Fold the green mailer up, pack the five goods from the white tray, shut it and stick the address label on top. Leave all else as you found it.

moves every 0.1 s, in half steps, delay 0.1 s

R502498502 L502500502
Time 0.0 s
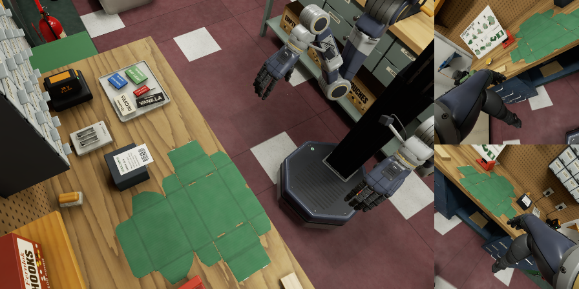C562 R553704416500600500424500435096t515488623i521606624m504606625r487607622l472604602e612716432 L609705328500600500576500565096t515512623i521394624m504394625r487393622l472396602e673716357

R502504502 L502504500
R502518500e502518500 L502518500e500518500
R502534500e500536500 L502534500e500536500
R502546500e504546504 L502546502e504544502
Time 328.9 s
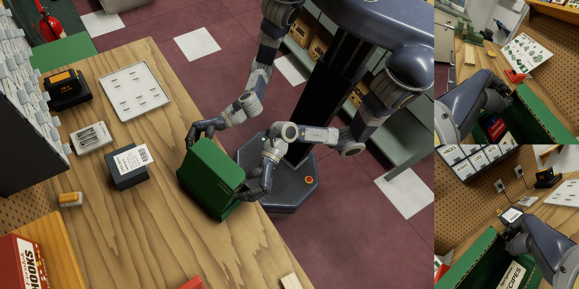C562 R487723363466540415407499536002t515539624i521558626m504556627r488553621l472549609e551737464 L521722329414539467464501593002t515462624i521444627m504447626r487446621l473451609e624738384

R516528501 L503530512
R514528499 L501530510
R512526499 L501528510
R510522499t502507498 L501522510
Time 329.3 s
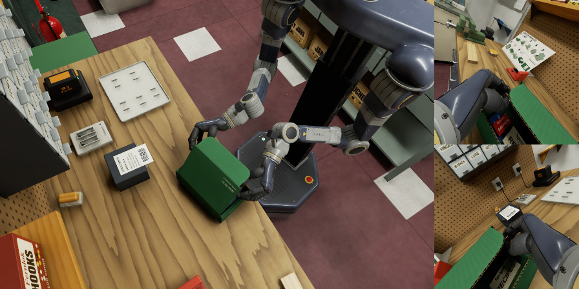C562 R490728365467540414407499536002t514539624i521558626m504556627r488553621l472549609e555737467 L523727331414540467464500593002t515462624i521444627m504447625r487446621l473451609e628738386

hold
R506508495
L494508505
Rt502508497l497501500
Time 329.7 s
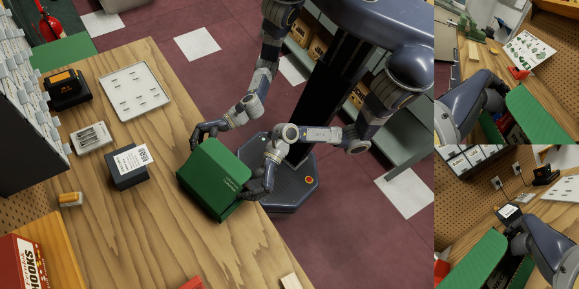C562 R490730365467540414406499535002t515539625i521558626m504555627r488553621l474549609e556737469 L524729332414540467465500593002t515462624i521444627m504448625r487446621l473451609e630737387

R506506495502500498500t503515494i499483493m500490495r500499500 L496508504502504498500t500496499i500506498m500501499
R504506500502504498500t504524489i498478490m501488493r500498499 L500508500502506498500t499500500i500501500m500500501
R504506500500510498500t504525488i498477489m501488493l496501500 L504508498502510498500t500501500i500499500m500498500r500498500l500498500
R506506499500514498500t504524489i496478490r500498499l495501501 L504506496502514498500t500503500i499497500m500497500r500497500l499497500
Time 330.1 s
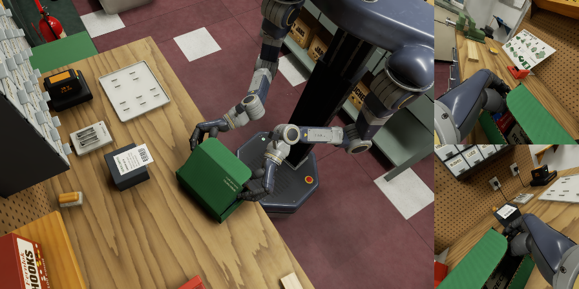C562 R490730366465540415407499538000t516541624i524557626m504554626r488552621l474549609e556737468 L524730332414540469466500594003t515463624i521443627m504447625r487446621l473451609e631737387

R508502497502518498500t502525489i493480491l496500500 L504506496502516498500t500504500i499495500m500496499r500495500l499496500
R506504497502518498500l497498500 L504504496500516500500t500508500i500490499m500490500r500492500l499488500
R506504497500514498500i498482492m500490495 L512500499500512500500t500517500i500482497m500483500r500489500l500477500
L527494510500512500500t500522500i500476494m500482500r500479501l499474501
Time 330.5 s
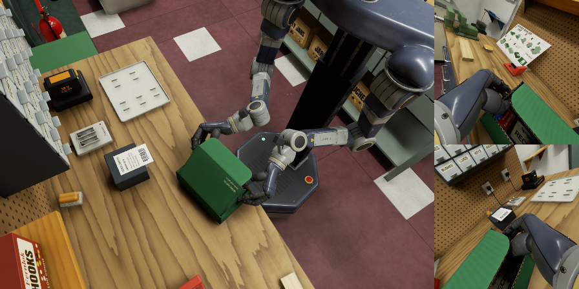C562 R490730366453540421414499551000t516540624i522553625m505552625r488551620l473551610e551738464 L525730331411540479477500597016t515469624i520437628m504440625r487439621l473443609e634737390

L539492515500510500500t500526500i500476497m500480500r500475501l498474500
R502506500 L542492516500510500500t500526500i500476500m500478501r500471500l498475496
L539488511500514500500t500516500i500486502m500477500r500479500l500481495
L538480503500518500500t500509499r500487499l501488496
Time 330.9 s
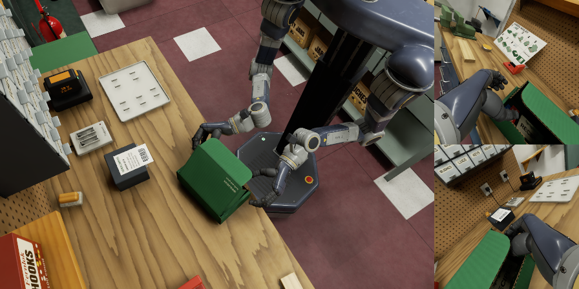C562 R490730366452540422415499552000t516540624i519552625m504552625r488551620l472551610e550738463 L532729334410541485484500599068t515496625i520410624m504417626r487413622l471412609e642735395

L533470491500524498500i501497500m500491499
L522460478500528498500t500502500
L515454471500530498500
Rm501492496 L513450471500532496500i500499500
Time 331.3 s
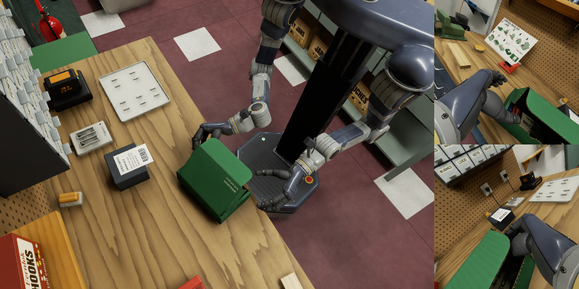C562 R490730366452540422415499552000t516539624i519552625m504552625r488551620l472551610e550738463 L539722331409542503503500600090t515506624i521402625m503401625r487400621l472400605e646734397

L508450471500534496500
L490456481500536498500
L471466489500538496500
L453478496500538496500
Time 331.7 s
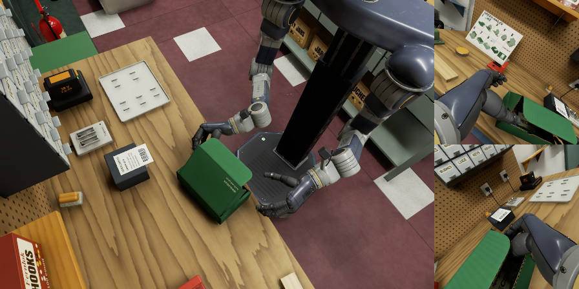C562 R490730366452540422415499552000t516539624i519552625m504552625r488551620l472551610e550738463 L539713327413544523525499597090t515506625i521401625m503400625r487400621l472400605e630737391

L440484503500536496500
L434488508499536494500
L434488506499536494500
L434488506499534494500e420470453
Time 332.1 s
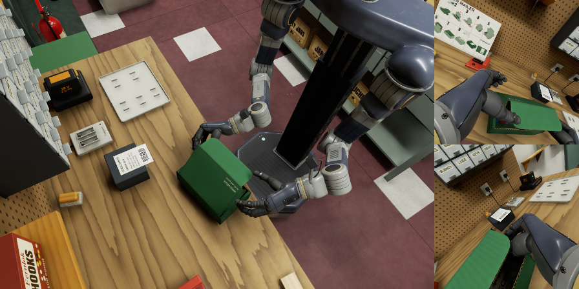C562 R490730366452540422415499552000t516539624i519552625m504552625r488551620l472551610e550738463 L526709328427547549554497584090t515506625i521401625m503400625r487400621l472400605e609736379

L434488506499534494500
Rt503526488l497498499 L438490507502534496500
L444496505500530496500
L464512503500518498500
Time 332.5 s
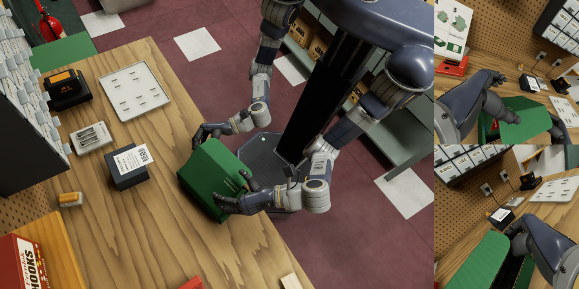C562 R490730366452540422415499552000t516539624i519552625m504552625r488551620l472551610e550738463 L512707329444549567574495567090t515506625i521401625m503400625r487400621l472400605e593728368

L486526501500506498500
L498532502
L502528502
L502516502
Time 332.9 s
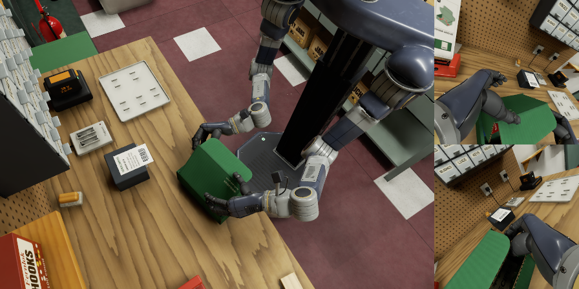C562 R490730366452540422415499552000t515540624i519552625m504552625r488551620l472551610e550738463 L509713330449550570578493562090t515506625i521401625m503400625r487400621l472400605e591726366

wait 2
Rt502525488l496498499
Rt501520492i501487494m500494497l499498500
R504506500t500507498i501496498m500498499l499499500
R506506499t500499500i499501500m500501500r500501500l500501500
R504506500500494498500t500498500i499502500m500502500r500502500l501500499
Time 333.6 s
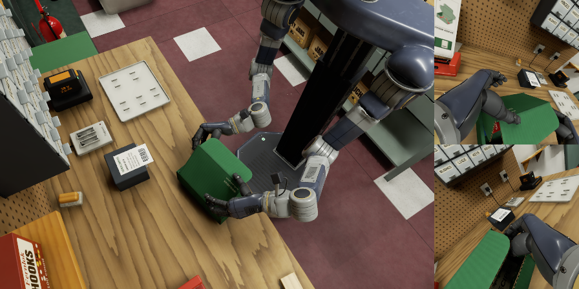C562 R490730366452540422415499552000t515539624i520553625m504552625r488551620l472551610e550738463 L509714330448550569578494563090t515506625i521401625m503400625r487400621l472400605e592727367

R502506500500490498500t500497500i499503500m500503500r500504500l499504500
R500504502502488498500t500496500i499503500m500504500r500505500l499504500 Lt499499500
R501500506502490500500t500489500i500512500m500514500r500514501l497521500
R508500519500492500500t500481500i501518499m500517499r500517501l499529499
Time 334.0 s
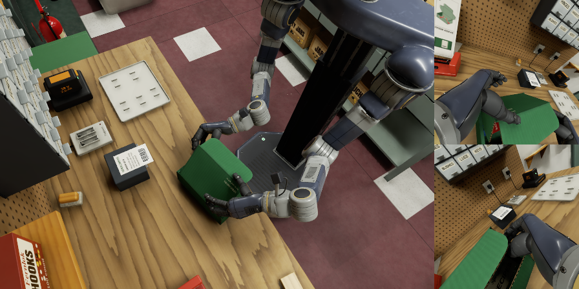C562 R491730366457541419412500547005t515536624i519557625m504556626r488554620l474553609e552738466 L509714330448550569578494563090t515506625i521401625m503400625r487400621l472400605e592727367

R517496533500494500500t500476500i502520500m500525500r500527501l500524500
R522494540500494500500t500473500i502526501m500525500r500528501l500521499
R524494540500494500500t500473500i501528501m500527501r500523501l500519497
R530492540500492502500t500479499i501523499m500522500r500524500l500518494
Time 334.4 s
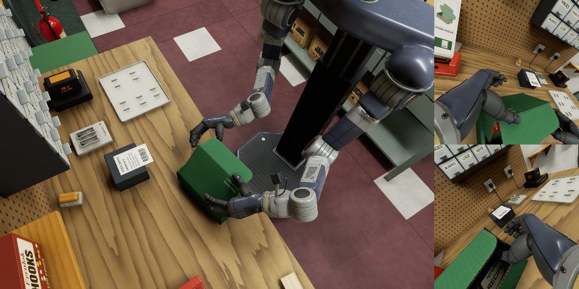C562 R493730371461541418410500543046t515515625i520576625m504578625r487577621l472581609e560737473 L509714330448550569578493563090t516506624i521401625m503400625r487400621l472400605e592727367

R540488539505492506500t500486498m500516500l501512495e552482544
R559480531509492515500i500506498m500508499l500507496
R576474521516490521500i500504499 L502502502t498500499
R586470517518490523500r500501500 L507510505500502502500
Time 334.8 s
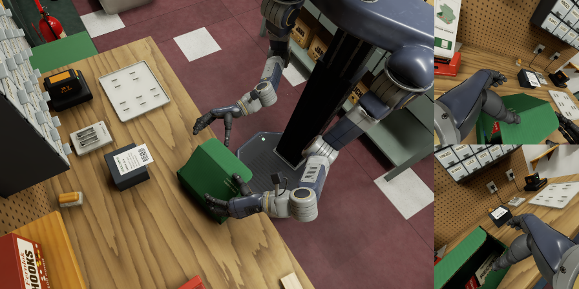C562 R503727380464542417407493537096t515489623i521603625m504606626r487606622l473601604e570733482 L509714330448550569578493563090t515505624i521401625m503400625r487400621l472400605e592727367

R584470515518492524500 L513522509
R577474509518490526500 L515528511498502500500t497501500
R568478502521488528500 L515528511498502500500
R553486489523488528500 L513528507500502500500t495500500
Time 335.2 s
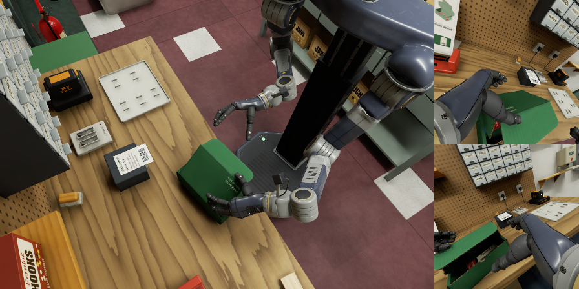C562 R520721383462547420408472527096t515488623i521606624m504606625r487607622l473601604e571730490 L511718331449550570579494562091t517506624i521401625m503400625r487400621l472400605e594729369

R540492478523488528500 L510530505
R532496475521488528500 L508530503t494498500
R530496475521488528500 L508530505
R530496475523490528500 L506528503t494497501
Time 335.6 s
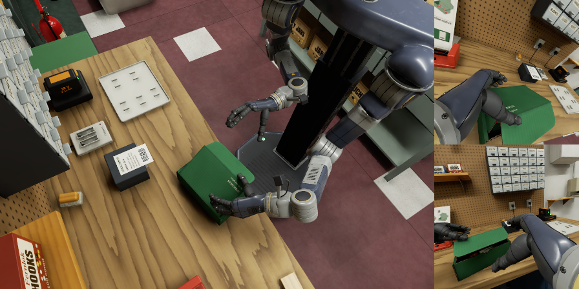C562 R530719380458551425415449513096t515488623i521606624m504606625r487607622l473601604e567731489 L513724333450550571579493561093t517508624i521401625m503400625r487400621l472400605e598731371

R530496475523490528500 L504526504t494496501
R530496475520488526500 L504526502t494495501
R530496475520488526500 L502520502
R530496475523488528500 L498496498t495494501
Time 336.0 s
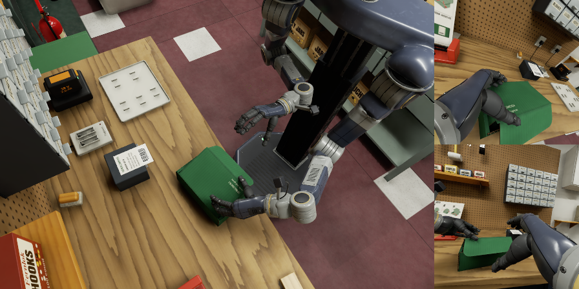C562 R536718374453554430427431496096t515488623i521606624m504606625r487607622l473601604e563733485 L514729333450550571579494561093t515509624i521401625m503400625r487400621l474400604e600732373

R528498475523488528500 L493470495t496493501l496501501
R528498475523488528500 L491452491
R530496477521488528500 L491446491t500496501l499500500
R530496477520488526500 L487446489
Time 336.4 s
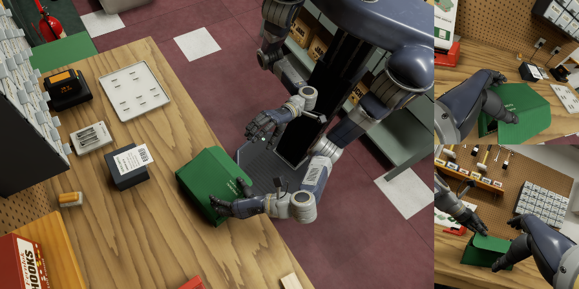C562 R542718369447554435445420478096t515488623i521606624m504606625r487607622l473601604e559735480 L513724332450550571579494561088t511503625i521401625m503400625r487400621l471400605e598731371

R524496474520490524500 L483452485t502501500l501500500
R497496466514492519500 L478468478504498496500t503503499
R474498460507496509500 L473486472507492489500t503504499
R478500474 L471512468512486481500
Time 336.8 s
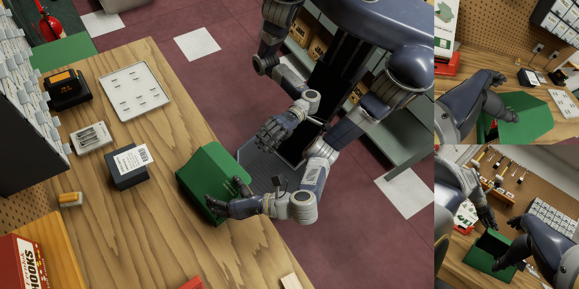C562 R545717363442553438462415463096t515488623i521606624m504606625r487607622l473601604e555737474 L509714328450550571579492561087t513503625i521401625m503400625r487400621l472401605e591726365

R493498493500500500500 L473532466516484477500
L477538472516484477500
R502498504 L482532477512486481500
R500500504 L489518487507490489500
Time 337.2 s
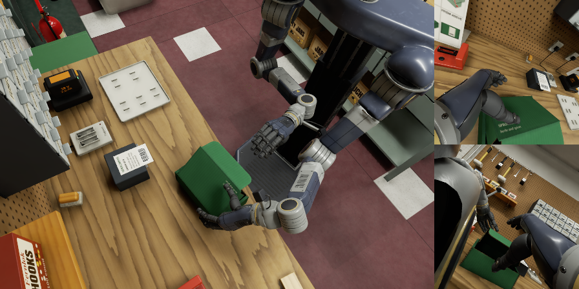C562 R542717359441553439463415462096t515488623i521606624m504606625r487607622l473601604e553737470 L503719322450550571570475567090t514505624i521401625m503400625r487400621l472401605e586721361

hold
hold
L502498504498500500500
hold
